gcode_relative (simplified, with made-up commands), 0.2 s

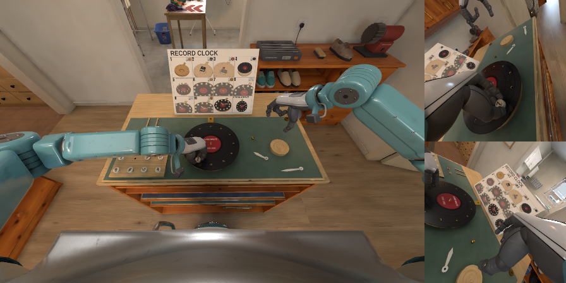R 472 -233 177, 0 0 -100, 86 51 1, 47, tips 15 5 124, 15 89 124, 6 43 74. L 384 54 63, -1 -2 -100, -69 72 0, 15, tips 15 -29 125, 24 -58 126, 6 -59 125. Base. Head 0 55. Camera 121 0 551, 57 0 -82, 0 -100 0

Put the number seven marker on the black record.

T1 G91 G1 X0.0 Y0.0 Z0.0 A0.0 B0.0 C0.0 S46.6
T2 G91 G1 X0.3 Y0.2 Z-5.3 A0.2 B0.4 C0.4 S0.0
